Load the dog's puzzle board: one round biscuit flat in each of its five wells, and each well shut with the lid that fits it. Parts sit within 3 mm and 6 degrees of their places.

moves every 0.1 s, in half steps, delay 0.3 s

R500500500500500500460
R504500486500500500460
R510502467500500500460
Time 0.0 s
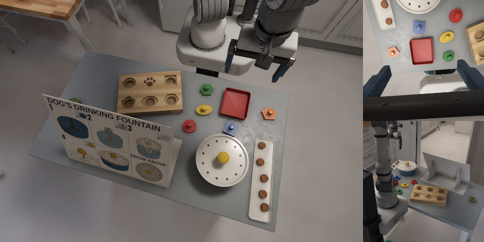C568 R538606319500600499404500529110e521526409

R517508443503498501460
R521516422502498499460
R524526411500498500460
R525534409498498501462
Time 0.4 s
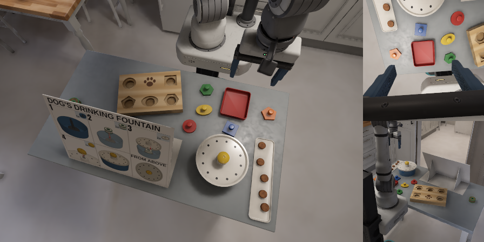C568 R539607315500600500404500529088e521526405

R526542410
R527548412499498498500
R524554414
R523558417498498501500
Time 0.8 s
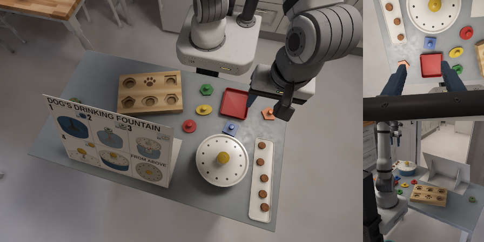C568 R543612298500600500404500528056e525530386

R523562421498498501500
R524564423
R522568424499498498500
R520572425499496498500
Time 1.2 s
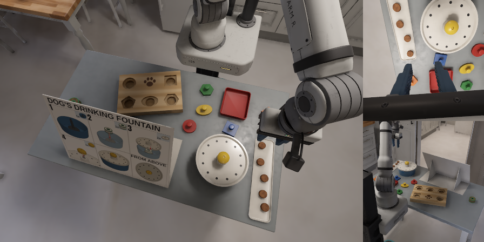C568 R549625277500600501404499526036e530538367

R519574430
R518576433498498501500
R517578436498498501500
R518580438
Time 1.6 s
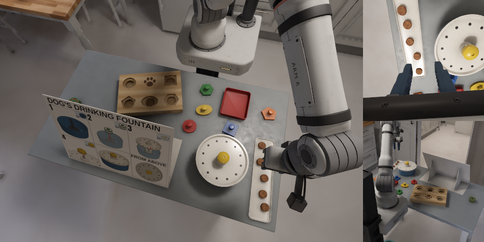C568 R554640261500600501403500524036e534550349

R517582440499498498500
R517584443
R513582449497498499500
R512574459498498501500
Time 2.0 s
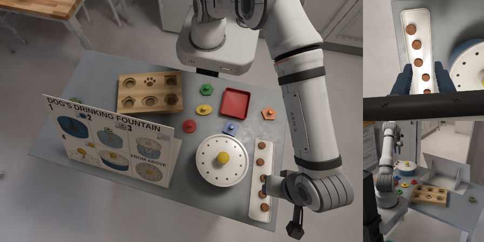C568 R558657248500600501403499523036e538565335

R510556469
R506540478
R503522489
R501508497
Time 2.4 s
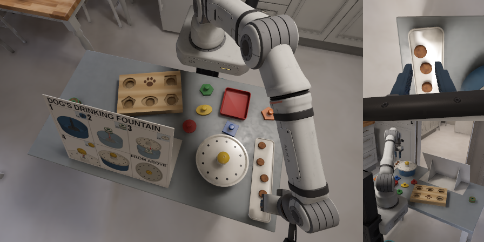C568 R561674238500600501402499522036e541583324

hold
hold
hold
hold
R501508502500498500500
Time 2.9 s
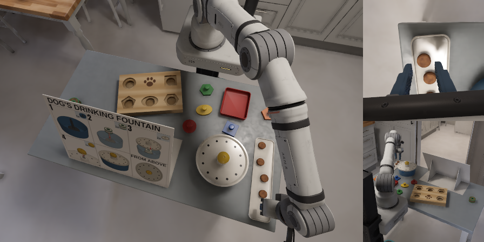C568 R561678235500600500402500522036e542590321

R499518503
R499528503
R498530501
R500528500
R500520500
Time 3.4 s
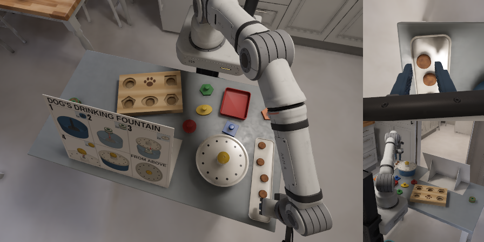C568 R561681236500600500402500521036e542590321

hold
hold
hold
hold
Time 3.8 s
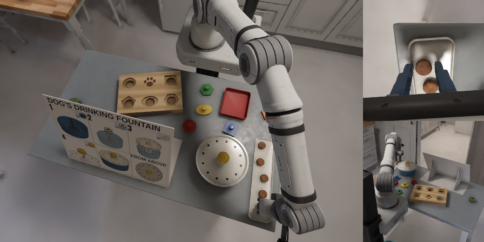C568 R561686236500600500402500521036e542593320

R500500500499500498497
R501500502499500498496
hold
hold
R500498500500500500497
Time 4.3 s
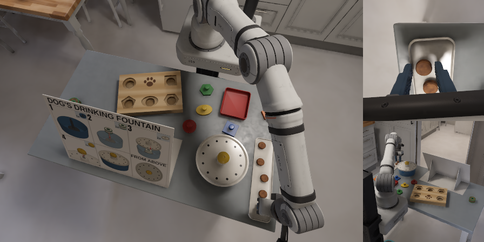C568 R561686236500600500402500521036e542593320

hold
R500500500500500500497
hold
hold
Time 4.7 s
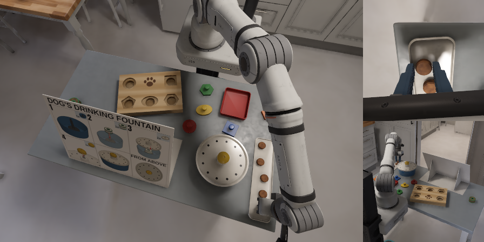C568 R561686236500600500402500521029e542592320

R500500500500500500497
hold
R500500500500500500496
R500500500500500500508
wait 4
R498478501
R497454504
R492436514
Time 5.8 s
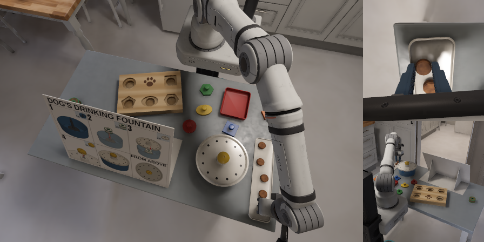C568 R561686236500600500402500521027e542593320

R481434528
R462432548
R447430561501502502500
R438434570
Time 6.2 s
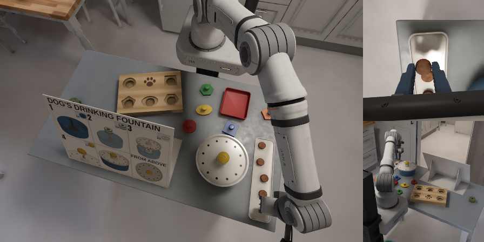C568 R560676238500600500402501521027e541587322

R437440576
R433448578
R432452580502502499500
R431462581
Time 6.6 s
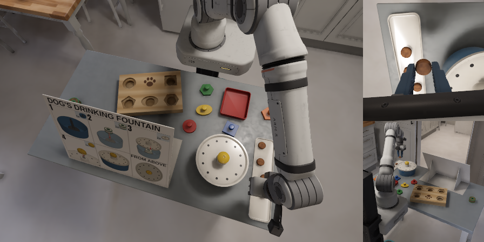C568 R549662251500600499402500522027e535567333

R429468582
R427478583
R424484583
R422494582501502502500
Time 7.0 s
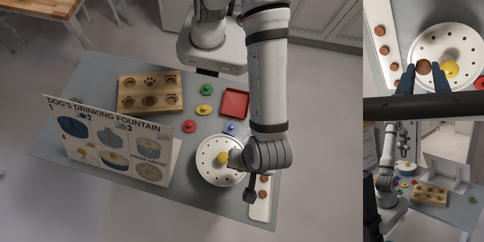C568 R534653268501600500403501523027e527550348

R419500581
R420508578
R419514576
R414518572
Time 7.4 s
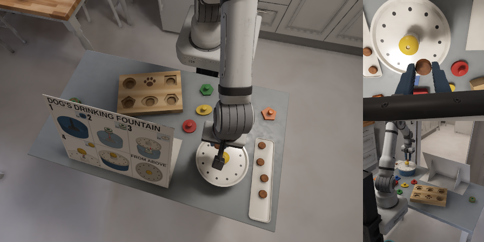C568 R520650284500600500403500523027e520540362

R412520569500502500500
R413524566
R411528562
R408528557
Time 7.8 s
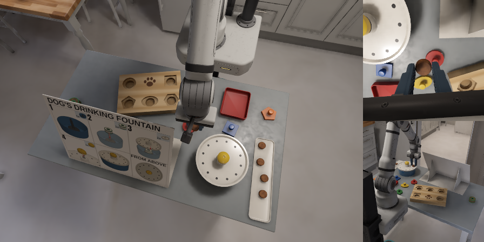C568 R499653302500600499403500524027e513535372

R406530554
R404530553503502501500
R403530551
R402528549
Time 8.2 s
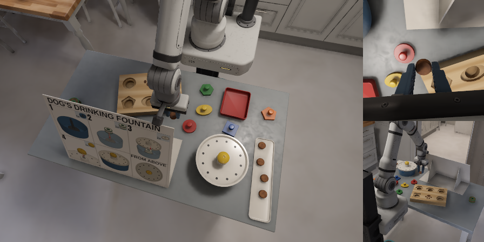C568 R480659315501600499403501525027e506534376

R401528548
R400528546
R400528543499502503500
R409524538
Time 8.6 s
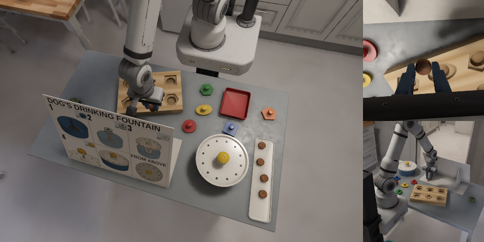C568 R459665326501600500403501525027e496536376

R424522532
R442518523
R460514515
R480506509
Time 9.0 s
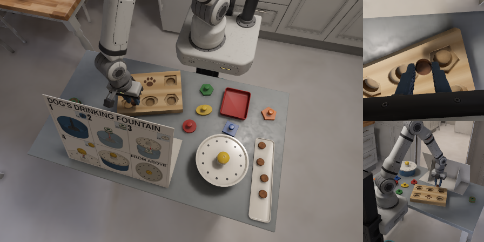C568 R439671336500600500404500526027e484540377

hold
hold
hold
R500510500
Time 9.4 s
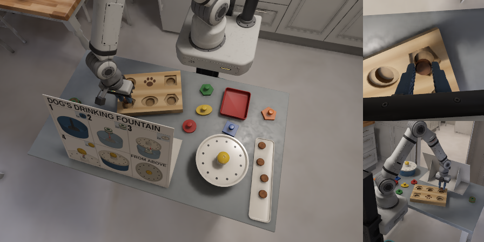C568 R432673339500600500403500526027e478542377

R499520503
R499532503
R501536502
R500528500
R500516500
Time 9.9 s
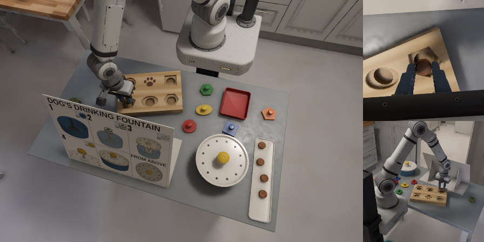C568 R432676339500600500403500526027e477543376

R500508500
hold
R500500500
hold
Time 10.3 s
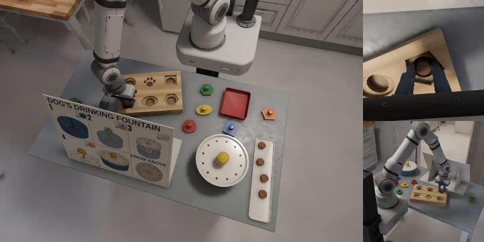C568 R432681339500600500404500526027e474546373

R500500500500500500510
R500500500500500500503
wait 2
R500498500
R500482500
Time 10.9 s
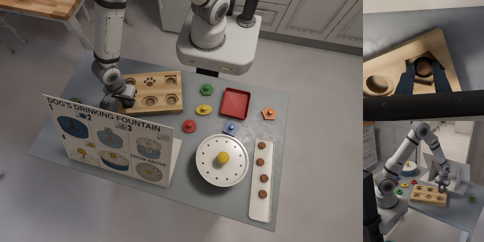C568 R432682339499600500403500526032e474546373

R504464498
R526462490
R554470477
R576474463
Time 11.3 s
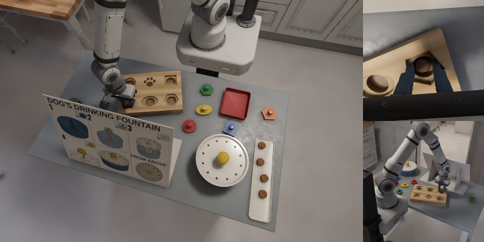C568 R432680339500600500404500526030e474546374

R589474458
R595474457
R597474456501498497500
R597476456
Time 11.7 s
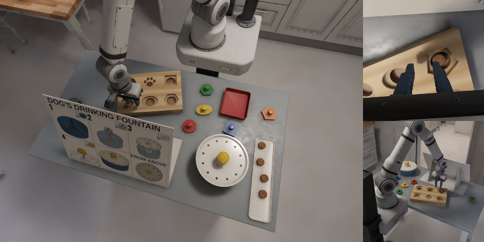C568 R442673334499600500404499526030e483541375

R596476454
R595476453
R593476449500498500500
R591476446
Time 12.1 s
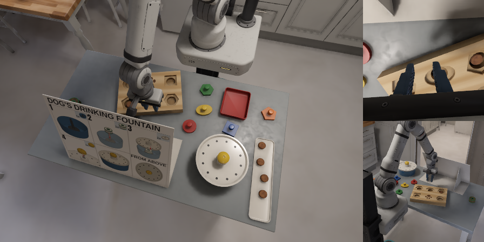C568 R463668325500600500403500525030e495537374

R591476446
R588476445
R586476441499498498500
R586478437
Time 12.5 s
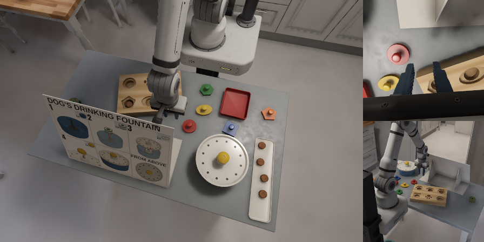C568 R481663315499600501403499525030e506535373

R584480433
R583480432
R583482432
R582486430499498498500
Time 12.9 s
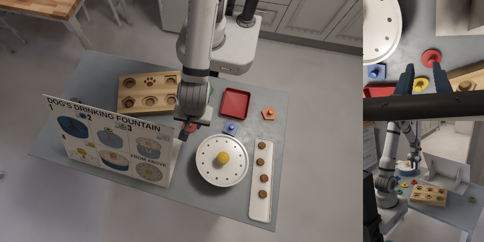C568 R500658303499600500403499524030e513536369

R580490429
R578496425
R578502425
R578510425500498500500
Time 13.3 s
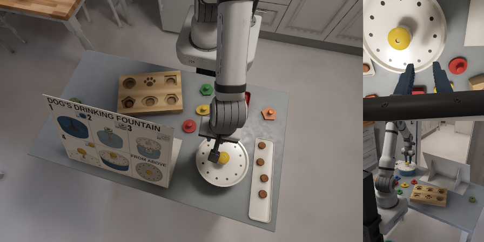C568 R520654287500600500403500523030e520540362

R576520426
R574532427
R572542431
R566554437497498499500
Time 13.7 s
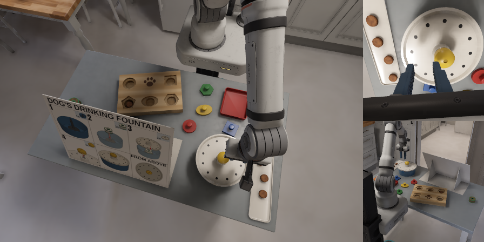C568 R537654271500600501403500523030e528548350

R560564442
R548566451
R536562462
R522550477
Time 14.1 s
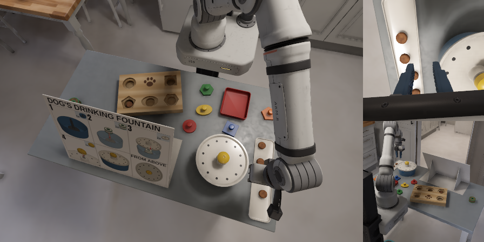C568 R552663256500600501402500522030e536562337

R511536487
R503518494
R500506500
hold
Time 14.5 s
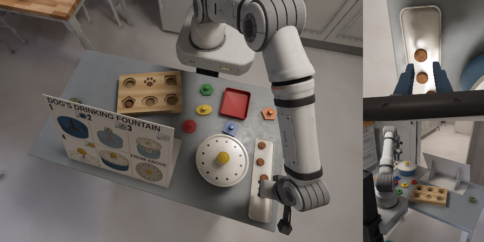C568 R561676248500600500402500521030e541575328

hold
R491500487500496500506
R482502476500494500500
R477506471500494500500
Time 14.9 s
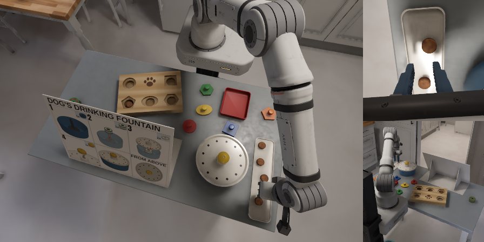C568 R561678247500600500402500521030e541577328

R479510475500494500500
R487522484
R494532494500498500500
R500530500
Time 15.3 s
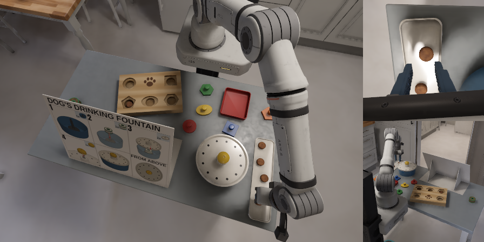C568 R558679243500600500402500518036e540580325

R501520502
hold
hold
hold
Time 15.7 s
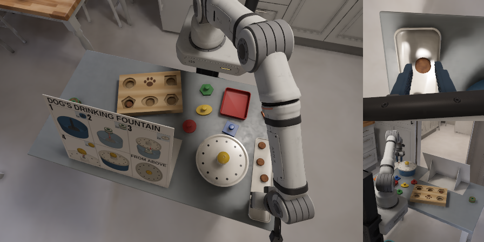C568 R556685241500600500401500516036e539585323

R500500500500500500497
hold
hold
R500498500500500500497
hold
